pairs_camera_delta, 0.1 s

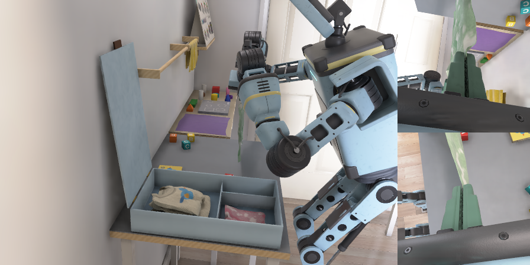R 193 -205 1425, -18 93 -33, -98 -17 9, 2. L 156 -124 1231, 1 43 90, -98 -16 8, 2. Base. Camera 648, 4 -92 -38

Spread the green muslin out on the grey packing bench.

R: position x=-3 y=+9 z=+5 rotation rx=+0.0 ry=+0.1 rz=-0.1 grip=-2 | L: position x=-3 y=+10 z=+4 rotation rx=+0.0 ry=+0.0 rz=-0.1 grip=-2 | base forward=+0 left=+0 turn_left=+0.0
